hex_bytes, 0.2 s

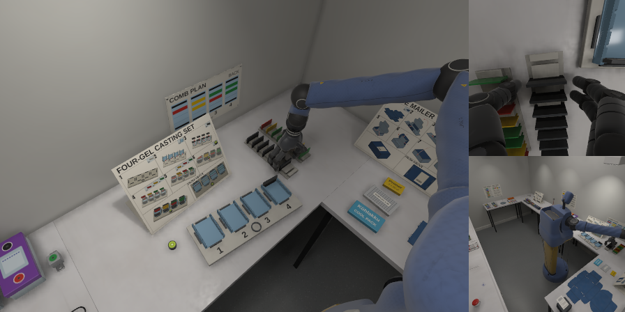R 276 953 780, 0 100 0, -85 0 -52, 94, tips 0 -59 177, 15 58 178, -15 57 178. Base. Camera 1001, 4 77 64, 100 -5 0

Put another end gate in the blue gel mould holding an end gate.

8008008008008008007FE8008A380080075A804800800800800800800
